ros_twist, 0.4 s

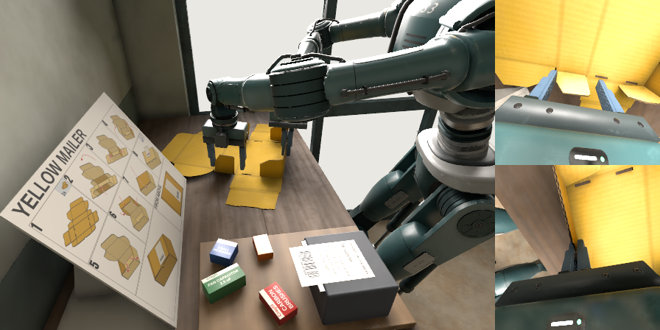R 389 -10 846, 0 35 -94, 100 2 1, 3. L 538 105 859, 1 -6 -100, -100 0 -1, 74. Base. Camera 314 782 1296, 20 -82 -53, -97 -22 -3

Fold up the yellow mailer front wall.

right_twist: {linear: {x: 0.000, y: 0.002, z: -0.002}, angular: {x: 0.00, y: 0.00, z: 0.00}}
right_gripper: {position: 0.000}
left_twist: {linear: {x: -0.060, y: 0.002, z: 0.052}, angular: {x: 0.00, y: -0.01, z: 0.01}}
left_gripper: {position: 0.073}
cmd_vel: {linear: {x: 0.000, y: 0.000}, angular: {z: 0.000}}
